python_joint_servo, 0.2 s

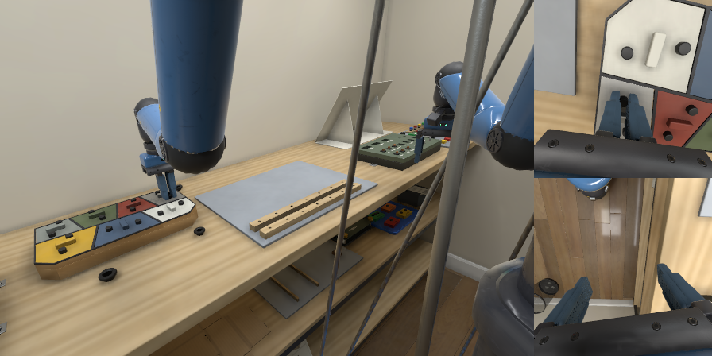R joints 20 9 103 0 -112 28, 456 -353 89, 0 0 -100, 74 67 0, 94. L joints 23 23 77 0 -99 7, 536 412 56, 0 1 -100, -50 87 0, 12. Torso joints 777. Base. Camera -189 230 364, 92 -13 -38, -16 -98 -6
right.servo_j([0.351, 0.154, 1.797, 0.002, -1.952, 0.485])
right.gripper.move(0.094)
left.servo_j([0.405, 0.400, 1.341, -0.004, -1.736, 0.117])
left.gripper.move(0.012)
torso.move(0.777)
base.move(0.000, 0.000, 0.000)

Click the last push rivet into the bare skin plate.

right.servo_j([0.352, 0.153, 1.796, 0.003, -1.951, 0.484])
left.servo_j([0.409, 0.402, 1.341, 0.005, -1.740, 0.114])
left.gripper.move(0.027)
